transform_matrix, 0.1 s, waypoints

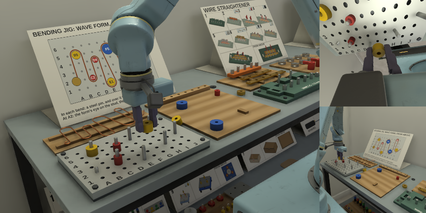R 370 289 90, 0 -1 -100, 2 -100 1, 24. Camera -156 589 368, 78 -51 -37, -57 -82 -6
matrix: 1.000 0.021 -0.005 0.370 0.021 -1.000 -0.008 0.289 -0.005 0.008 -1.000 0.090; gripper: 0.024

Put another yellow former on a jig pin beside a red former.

matrix: 1.000 0.026 -0.008 0.359 0.026 -1.000 -0.003 0.311 -0.008 0.003 -1.000 0.087; gripper: 0.000
